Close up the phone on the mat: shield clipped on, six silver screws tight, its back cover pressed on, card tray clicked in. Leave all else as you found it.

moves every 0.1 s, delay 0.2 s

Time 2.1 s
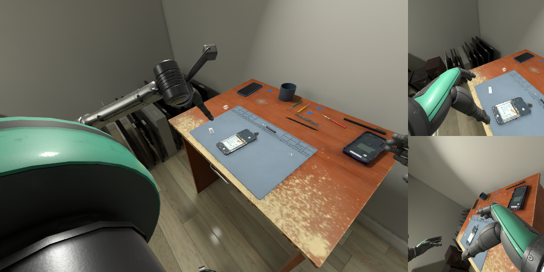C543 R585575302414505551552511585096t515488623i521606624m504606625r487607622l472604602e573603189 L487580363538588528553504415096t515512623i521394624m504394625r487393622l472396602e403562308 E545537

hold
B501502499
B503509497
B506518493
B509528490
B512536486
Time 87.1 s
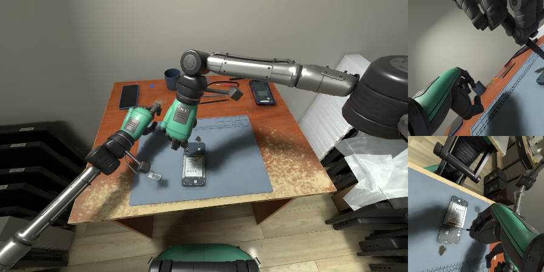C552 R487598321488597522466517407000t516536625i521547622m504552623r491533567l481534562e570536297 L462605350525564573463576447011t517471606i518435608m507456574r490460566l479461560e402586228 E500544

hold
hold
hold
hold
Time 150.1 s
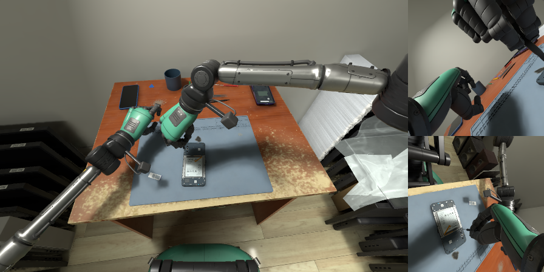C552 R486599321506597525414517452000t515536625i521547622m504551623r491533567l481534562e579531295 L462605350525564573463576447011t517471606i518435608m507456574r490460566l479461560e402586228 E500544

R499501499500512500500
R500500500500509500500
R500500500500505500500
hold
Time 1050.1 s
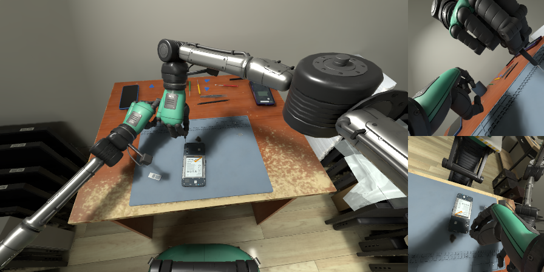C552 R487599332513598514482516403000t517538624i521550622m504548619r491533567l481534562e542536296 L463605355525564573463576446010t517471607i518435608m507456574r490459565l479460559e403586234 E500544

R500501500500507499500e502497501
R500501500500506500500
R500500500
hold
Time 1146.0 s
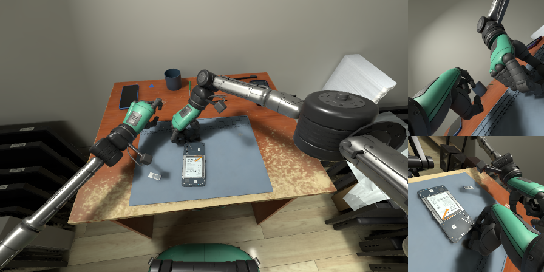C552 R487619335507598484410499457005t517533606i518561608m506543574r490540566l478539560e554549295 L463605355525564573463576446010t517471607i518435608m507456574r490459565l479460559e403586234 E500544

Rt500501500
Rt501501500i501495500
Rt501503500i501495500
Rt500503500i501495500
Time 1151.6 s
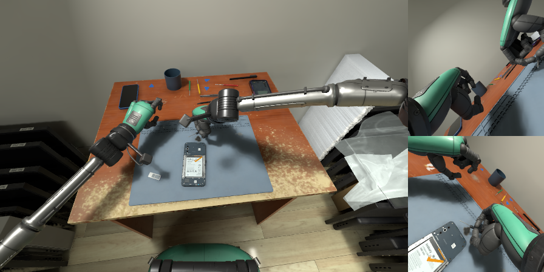C553 R499613341495600495462503593000t518536606i519554608m507543568r490542560l479540554e585533292 L463604355525564573463576446010t517471607i518435608m507456574r490459565l479460559e403586234 E500544

R504499501501520499500e490502503
R505501501501520499500
R504501501501518499500
R503506501501514499500
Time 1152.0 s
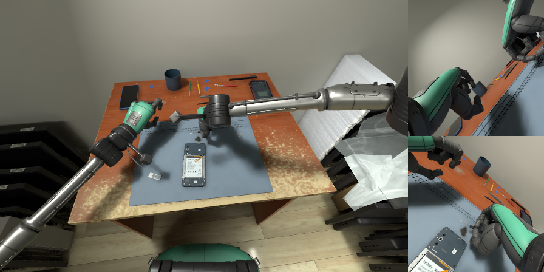C552 R501614342496600498490502599000t518536606i519554608m507543568r490542560l479540554e582534294 L463605356525564573463576446010t517471607i518435608m507456574r490459565l479460559e403586234 E500544

R502510501501508499500
R501513500500504499500
R500511499
R501508500
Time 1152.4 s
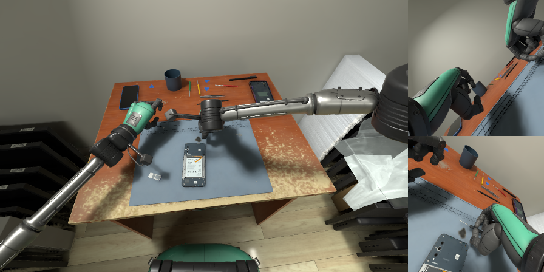C552 R502617342497600499507501600000t518536606i519554608m507543568r490542560l479540554e579538294 L463605356525564573463576446010t517471607i518435608m507456574r490459565l479460559e403586234 E500544

hold
hold
hold
R499500499
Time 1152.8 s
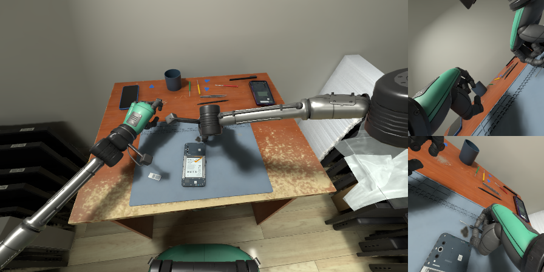C552 R503619342497600499508501600000t518536606i519554608m507543568r490542560l479540554e578539294 L463605356525564573463576446010t517471607i518435608m507456574r490459565l479460559e403586234 E500544

R499501499
R500502500
hold
hold
hold
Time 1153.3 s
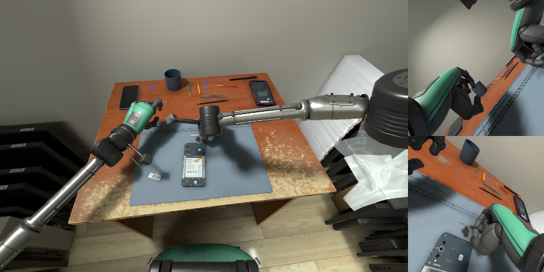C552 R503620342497600499508501600000t518536606i519554608m507543568r490542560l479540554e578539294 L463605356525564573463576446010t517471607i518435608m507456574r490459565l479460559e403586234 E500544

R500500499
hold
R500501500
R500501500
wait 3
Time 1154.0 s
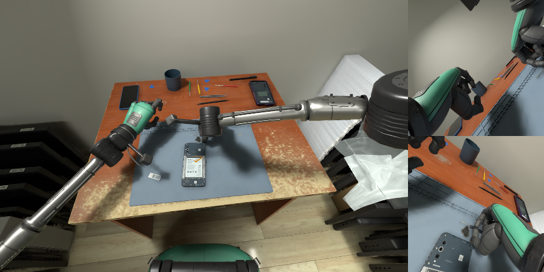C552 R503620342497600499508501600000t518536606i519554608m507543568r490542560l479540554e578539294 L463605356525564573463576446010t517471607i518435608m507456574r490459565l479460559e403586234 E500544

R500501500
hold
hold
Rt500502499i501497499
Rt500503499
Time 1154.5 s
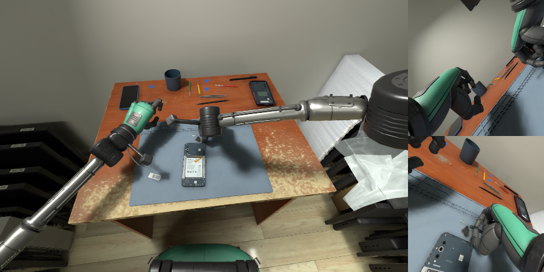C552 R503621342497600499508501600000t518536606i519554608m507543568r490542560l479540554e578540294 L463605356525564573463576446010t517471607i518435608m507456574r490459565l479460559e403586234 E500544

Rm500501499r500500499
Rt500504498i500496498m500501498l500500499
Rr499501498l500501498
Rt500502499i500498499r500500499l500500499
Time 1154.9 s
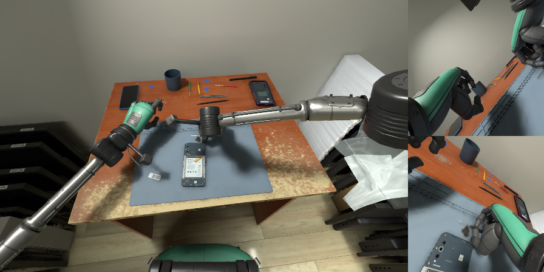C552 R503621342497600499508501600000t518536606i519554608m507544566r490542559l479541554e578540294 L463605356525564573463576446010t517471607i518435608m507456574r490459565l479460559e403586234 E500544

Rt501500500i501500500m500499501r500500501l500500501
Rt500499500i500501500
Rt500498500i500502500
Rt500497500i500503500
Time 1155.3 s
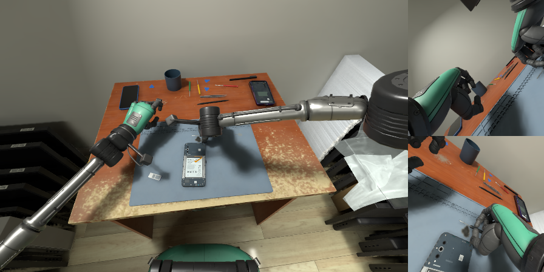C552 R503621342497600499508501600000t518536606i519554608m507544567r490542559l478541554e578540294 L463605356525564573463576446010t517471607i518435608m507456574r490459565l479460559e403586234 E500544

Rt500496500i500503500
Rt500494502i499508500m500500503r500500502l500500501
Rt500494502i499505500m500500505r500498503l500500502
Rt499494501m500500506r500499504
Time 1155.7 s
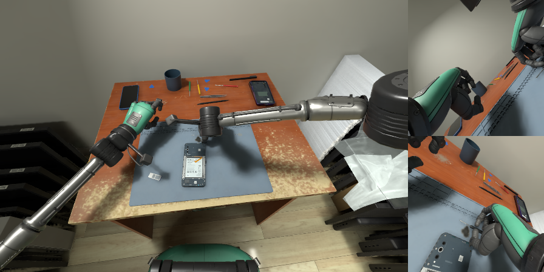C552 R503621342497600499508501600003t518533605i519559608m507543567r490542560l478541554e578540294 L463605356525564573463576446010t517471607i518435608m507456574r490459565l479460559e403586234 E500544

Rr500498503l500500502
Rr500500502
R500501499t500497501m500500501r500500502l500500502
R500500499
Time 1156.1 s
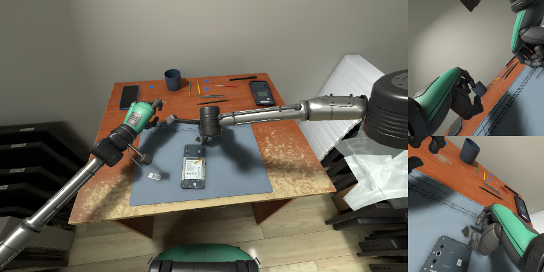C552 R503621342497600499508501600009t517529606i518562608m507543573r490540565l478541557e578540294 L463605356525564573463576446010t517471607i518435608m507456574r490459565l479460559e403586234 E500544

R500498499
R500495499t500498501l501498502e500495501
R500491500t500499501e501493501
R500482500t500502500l500499501e504489501
R501470500t500505499e508485500
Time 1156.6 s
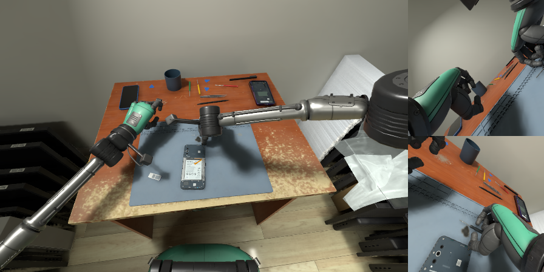C552 R503619342497600499508501600011t517527607i518562608m507543574r490540566l479539560e578538294 L463605355525564573463576446010t517471607i518435608m507456574r490459565l479460559e403586234 E500544

R506462499500499503500e518481496
R514462495498498508500l501500500e532482489
R523467491496497513500e545487480
R530473489495496517500e553492471
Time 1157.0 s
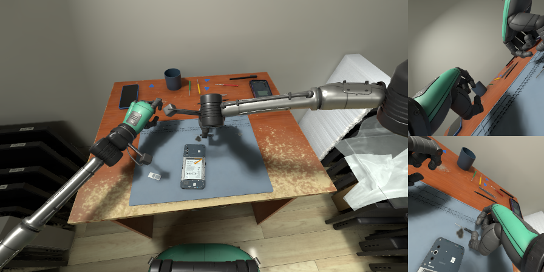C553 R504607341494600499507501600007t518531606i518562608m507543574r490540566l478539560e585531292 L463604355525564573463576446010t517471607i518435608m507456574r490459565l479460559e403585233 E500544

R533476488495496519500
R533478487495495519500
R532478487495495519500
R532478487495495519500
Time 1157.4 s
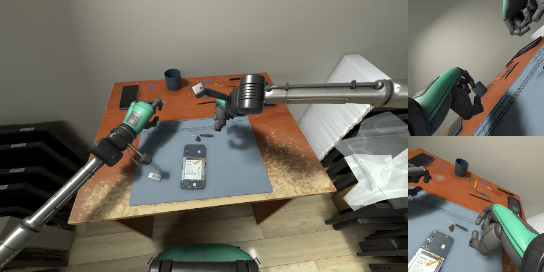C552 R516595336469595491499509600006t517532606i518562608m507543574r490540566l479539560e606529279 L463605355525564573463576446010t517471607i518435608m507456574r490459565l479460559e403586234 E500544

R533478487495496520500
R533478487494495520500
R533478487494495519500
R532478488495495519500
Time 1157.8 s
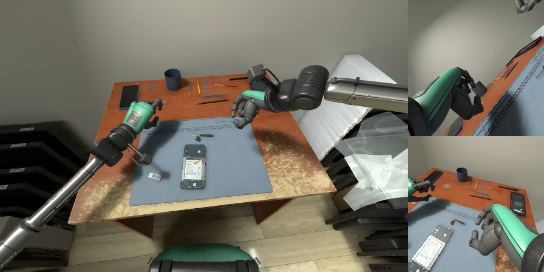C552 R526587331448584484491514599006t517532606i518562608m507543574r490540566l479539560e621529260 L463605355525564573463576446010t517471607i518435608m507456574r490459565l479460559e403586234 E500544

R528481489496496517500
R522485491496497514500
R514490494497497509500
R506496497
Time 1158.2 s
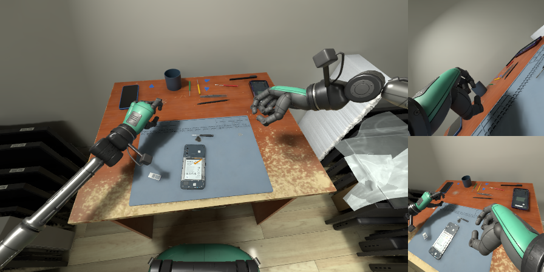C552 R538578326431568476482516597006t517532606i518562608m507543574r490540566l479539560e627529246 L463605355525564573463576446010t517471607i518435608m507456574r490459565l479460559e403586234 E500544

R501499499499499502500
hold
R500500500500500500500
hold
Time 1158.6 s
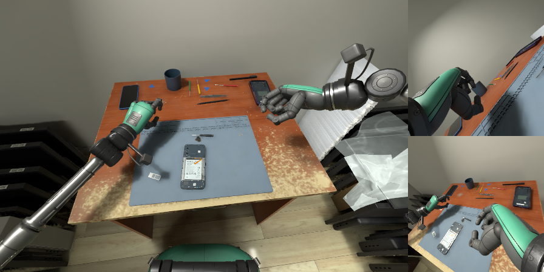C552 R540576325427563473479517596006t517532606i518562608m507543574r490540566l479539560e627530245 L463605356525564573463576446010t517471607i518435608m507456574r490459565l479460559e403586234 E500544

hold
L505500499497499499500t500498500i500503500
L511500497493497499500t500498499i500502499
L518500495488496498500t500498500i500502500
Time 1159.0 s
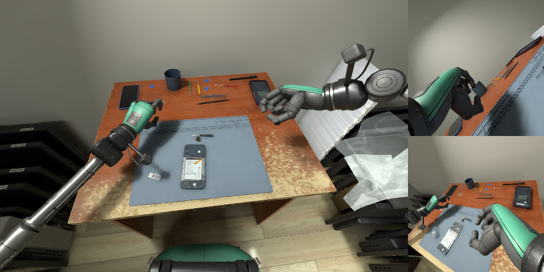C552 R540577325427563473479517596006t517532606i518562608m507543574r490540566l479539560e627530245 L463605355525564573463576446010t517471607i518435608m507456574r490459565l479460559e403586234 E500544

L523500493484495497500t500499499
L525500492482494497500t501497499i501503499m500500498r500500498l500500498e496492521
L525501492481493497500t500501500i500501500m499500501r500500501l500501500
L525501492481494497500t500498499i500503499m499500500r500500499l500500499
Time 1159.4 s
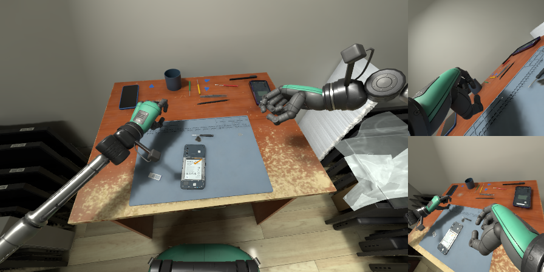C552 R540577325427563473479517596006t517532606i518562608m507543574r490540566l479539560e627530245 L470605353523575562469566431007t517469606i518437608m507456574r490459565l479460559e401584239 E500544

L526501492482494497500t500501501i500499501m500500502r500500501l500500501
L526501492482494497500i500499501m500500501l500500501
L525501492482494497500
L525501492482494497500
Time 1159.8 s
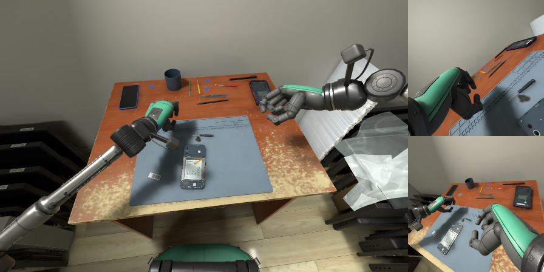C552 R540577325427563473479517596006t517532606i518562608m507543574r490540566l479539560e627530245 L480606349522588543478547415005t518468606i518438607m506457574r491459565l479461559e406585248 E500544

L525501493482494497500
L525502493481494497500
L525502493482494497500
L523503493483494497500
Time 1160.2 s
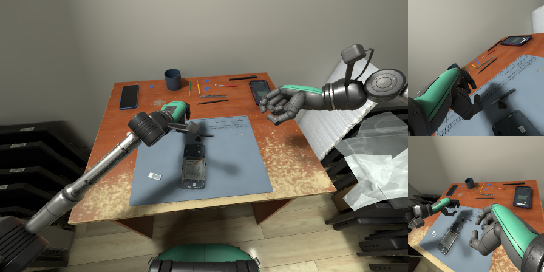C552 R540577325427563473479517596006t517532606i518562608m507543574r490540566l479539560e627530245 L492608345523595519489522403006t518468606i518438608m506457574r490459566l479461560e417587255 E500544

L521505494485495498500
L514511496490497498500
L507516498495498499500e505501502
L501517499
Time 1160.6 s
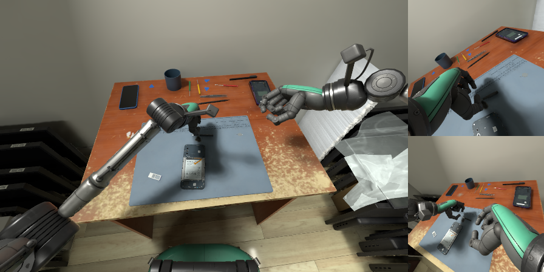C552 R540577325427563473479517596006t517532606i518562608m507543574r490540566l479539560e627530245 L500609342525597502496503400006t518469606i518438608m506457574r490459566l479461560e426588261 E500544

L500513500
hold
L500502500
hold
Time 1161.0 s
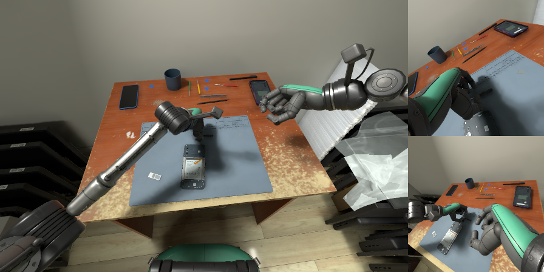C552 R540576324427563473479517596006t517532606i518562608m507543574r490540566l479539560e627530245 L501615341526597499497500400006t518469606i518438608m506457574r490459566l479461560e426589260 E500544

hold
Rt502502503i501498501m499499501r500498500l501499500
Rm499500502
Rm499501502l500499500
Rt502500503i501498501m500501502r500498499l500499500
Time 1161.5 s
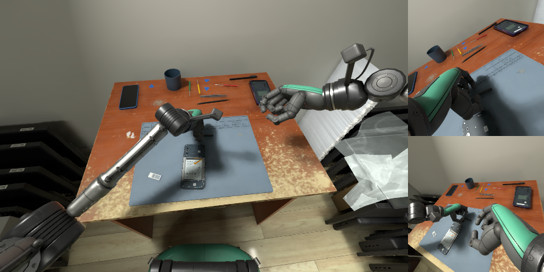C552 R540576325427563473479517596004t519533608i519560609m506543575r490539566l480538560e627530245 L501616341526597500497500400006t518469606i518438608m506457574r490459566l479461560e426589260 E500544

Rm500501502
Rt502499503m500501502l501499500
Rt502498503i501498501m500501502r500498499
Rm500501502l501499500
Rt501498503m500500502
Rt500497503i500498501r500499500l501499500
hold
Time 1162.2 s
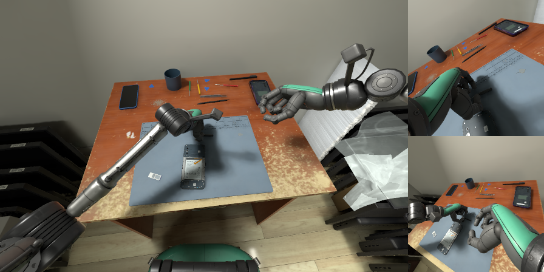C552 R540577325427563473479517596006t522529616i521556611m506544580r491535565l480536559e627530245 L501616341526597500497500400006t518469606i518438608m506457574r490459566l479461560e426589260 E500544

Rt499496502i500498500m500499501
Rt499496502i500498500r500499501l501499501
Rt499496502m500500501 L500501500
Rt500497502i501498500m500500501 L500503499
Rt500497502i500498500r500499501l501500501 L499506499
Ri500498500 L499508499
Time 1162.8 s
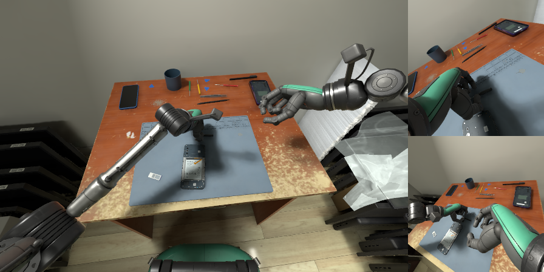C552 R540577325427563473479517596010t521525618i521554611m506544581r491534566l480535560e627530245 L501616341526597500497500400006t518469606i518438608m506457574r490459566l479461560e426589260 E500544

Rt500498501i500498500m500500501l501500501 L499508499
Rt500499501i500498500r500499500 L499507499
Rt500499501i500498500 L499505499
Ri500498500m500499501l501500501
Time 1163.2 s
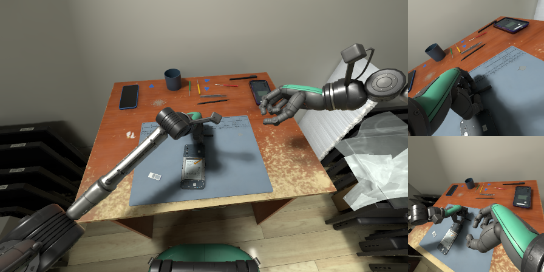C552 R540577325427563473479517596011t521522620i521551611m506544582r491533567l481534561e627530245 L500619341526597500497500400006t518469606i518438608m506457574r490459566l479461560e426589258 E500544

Ri500498500 L500500500
Rt499499501i500498500
Ri500498500m500500501l501500501
Ri500498500
Rt499500500m500500501
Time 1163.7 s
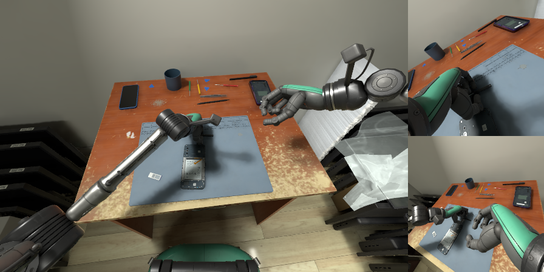C552 R540577325427563473479517596010t520521621i521548611m506543584r491533567l481534562e627530245 L500620341526597500497500400006t518469606i518438608m506457574r490459566l479461560e426590258 E500544

Rt499500500i500498500m500500501 L500500500
L500501500
Rt499499501i500498500m500500501
Rt499499501
Rt498499501i499498500m500499501
Rt498499501
Rt498498501i499498500m500499501
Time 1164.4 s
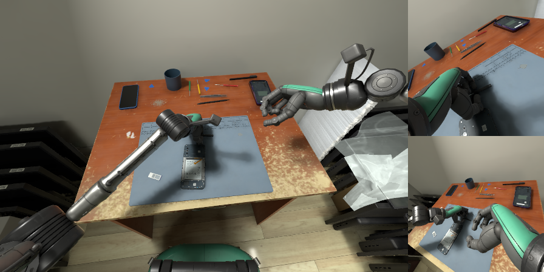C552 R540577325427563473479517596010t519520622i521545611m506543585r491533567l481534562e627530245 L500620341526597500497500400006t518469606i518438608m506457574r490459566l479461560e426590258 E500544

Ri500498500m500500501
Rt498497501i500498500m500500501
Ri500498500m500500501 L500500500
Rt499499501i500498500m500500501 L500501500
Ri500498500m500500501
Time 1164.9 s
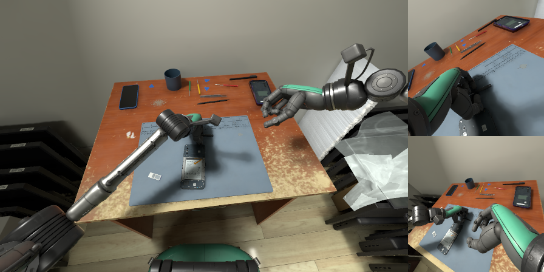C552 R540577325427563473479517596011t515516624i520542611m506542587r491533567l481534562e627530245 L500620341526597500497500400006t518469606i518438608m506457574r490459566l479461560e426590258 E500544

Ri500498500m500500501
Rt500499500i500498500m500500501
Rm500500501
Rm500500501
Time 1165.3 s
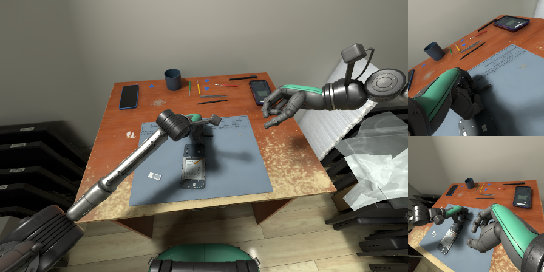C552 R540577325427563473479517596010t515516625i520539612m506542588r491533567l481534562e627530245 L500620341526597499497500400006t518468606i518438608m506457574r490459566l479461560e426590258 E500544

Rt500499500i500500501m500500501
Rm500500501 Lt499497500i500503500
Rm500500501 Lt499495500i500505500
Ri500501501m500500501 Lt500495500i501505500
Rm500500501 Li501505500
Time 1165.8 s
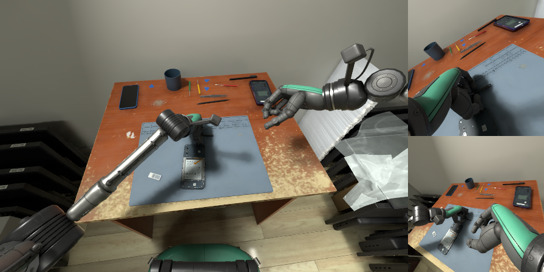C552 R540577325427563473479517596011t515515624i520539613m506542589r491533567l481534562e627530245 L500620341526597499497500400003t517466606i518440608m506457574r490459566l479461560e426590258 E500544

Ri500501501m500500501 Li500505500
Rm500500501 Lt500499500i500505500
Lt500498500i500501500
Ri500500501m500500501 Lt500501499i500502498
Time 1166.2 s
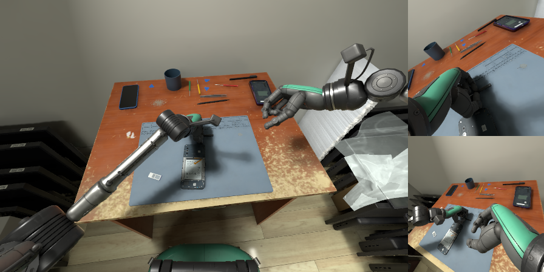C552 R540576325427563473479517596011t515515625i520540614m506541590r491533567l481534562e627530245 L500620341526597500497500400000t518463607i519445609m506457574r490459566l479461560e426590258 E500544

Lt500499498i501504497m500500498r500500499l500500498
Ri500501501m500500501 Lm500500497r500500497
Ri500501501 Lt501497498i501505498m500500497l501500497
Rm500500501 Lt501496498m500500497r499500497
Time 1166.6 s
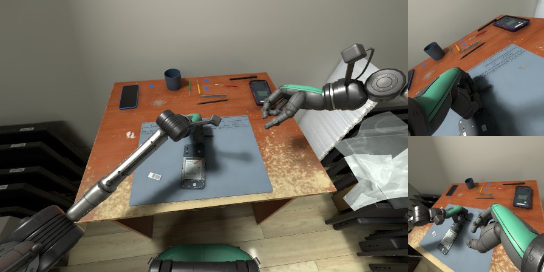C552 R540577325427563473479517596011t515515625i520540615m506541591r491533567l481534562e627530245 L500620341526597500497500400000t517464606i519447607m506457572r491459564l479461558e426590258 E500544

Ri500501501 Lm500500497r499500497l501499497
Ri500501501m500500501 Lm500500497
Lt500497499i500503499m500500497r500500497l500500498
Ri500501501m500500501 Lt500498499i500502499m500500497r500499498l500499498
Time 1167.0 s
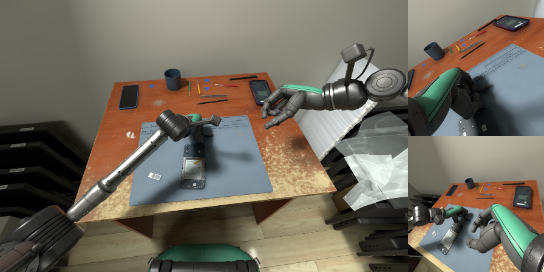C552 R540576325427563473479517596012t515515625i520542616m506541592r491533567l481534562e627530245 L500620341526597500497500400000t518464606i519447608m506457569r490459561l479460555e426590258 E500544

L500499500m500499499l500499499
Ri500501501m500500501 L500497499r500499500
L500495499m500500501r500500501l500500501
Ri500501501m500500501 L500492500
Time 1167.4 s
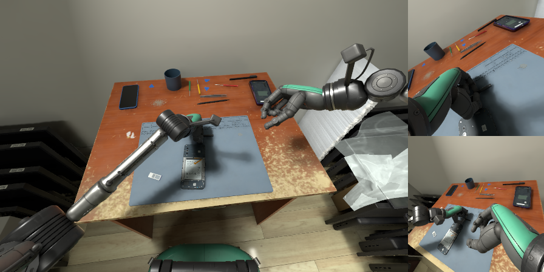C552 R540577325427563473479517596013t515515625i520543617m506541593r491533567l481534562e627530245 L500620341526597500497500400000t518464606i519447608m506456567r490459559l479459553e426590258 E500544

L500491500
Ri500501501m500500501 L500490500
L500489500
Ri500501501m500500501 L500485500
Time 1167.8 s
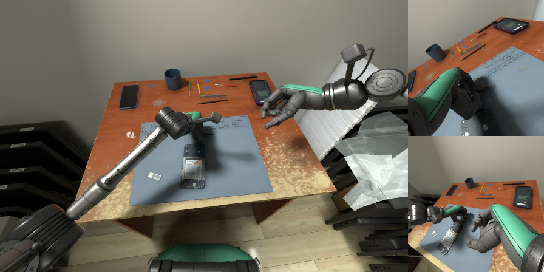C552 R540577325427563473479517596013t515515625i520544618m506541594r491533567l481534562e627530245 L500617341526597500497500400000t518464606i519447608m506456567r490459560l478459554e426589259 E500544

L501482498500501498500
Ri500501501m500500501 L503482495499500495500
Rm500500501 L506485491499500490500
Ri500501501 L508489488500500485500
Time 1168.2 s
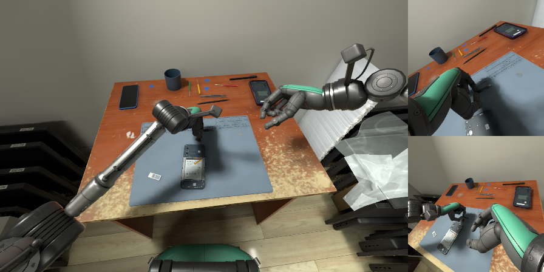C552 R540577325427563473479517596014t515515625i520545619m506541595r491533567l481534562e627530245 L501610340529596499496500400000t518464606i519447608m506456567r490459560l478459554e426589260 E500544

Rm500500501 L509493485500500482500
Ri500501501m500500501 L510494484500499481500
L511495484499499481500
Ri501501501m500500501 L511495485499499481500
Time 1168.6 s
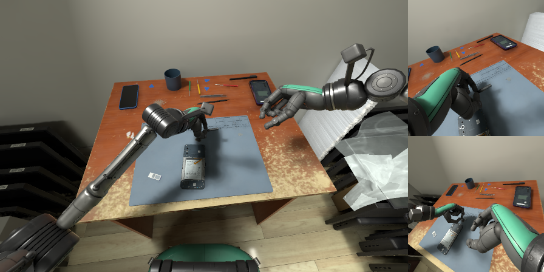C552 R540576324427563473479517596014t515515625i520546620m506541596r491533567l481534562e627530245 L505606335550587499497501400000t518464606i519447608m506456567r490459560l478459554e424592252 E500544

Rm500500501 L511495485500499481500
Ri500501501m500500501 L511495484500499481500
Ri500501501m500500501 L509495486500499483500e495503478
Ri500501501m500500501 L508496489500500486500e496502484
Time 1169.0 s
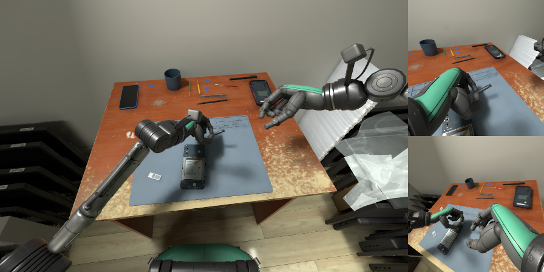C552 R540577325427563473479517596015t515515624i521547621m506541598r491533567l481534562e627530245 L510604328571571500499500400000t518464606i519447608m506456567r490459560l478459554e423595242 E500544

Ri500502501m500500501 L505498493500500491500
Rm500500501 L502500496
Rm500500501 L500499499500500499500
Rm500500501
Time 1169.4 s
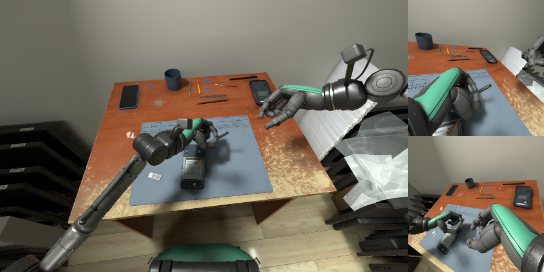C552 R540577325427563473479517596016t515515624i521549623m506541599r491533567l481534562e627530245 L513602325580560500499500400000t518464606i519447608m506456567r490459560l478459554e422595237 E500544

Rt500501500m500500501
R498501500m500500501
R491506501500500499500m500500501
R482514503499500498500m500500501
R470523505499499496500m500500501e489501530
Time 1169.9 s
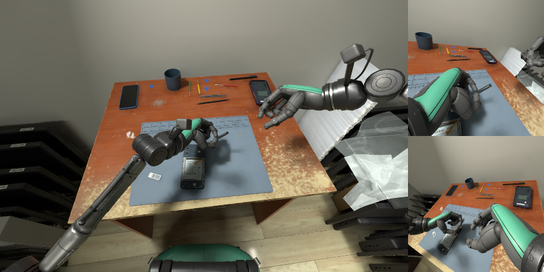C552 R539577325427563473479517596016t515515624i521550623m506541601r491533567l481534562e627530246 L513602325580560500499500400000t518464606i519447608m506456567r490459560l478459554e422595237 E500544

R463529507499499494500m500500501
R465527506500499494500m500500501
R474520504500500496500m500500501
R486510502500500498500m500500501
